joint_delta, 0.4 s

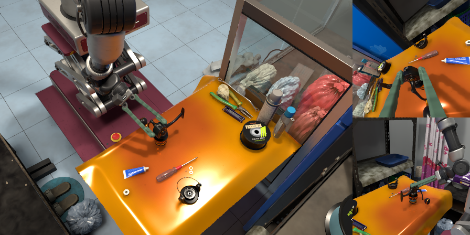R joints 15 73 -8 137 -36 -86 19, 475 -32 113, 78 29 -56, 3 -90 -44, 41. Torso joints 27. Camera 898 -342 909, -42 40 -82, 64 77 4

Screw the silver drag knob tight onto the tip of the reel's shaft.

R489526609545735428510491
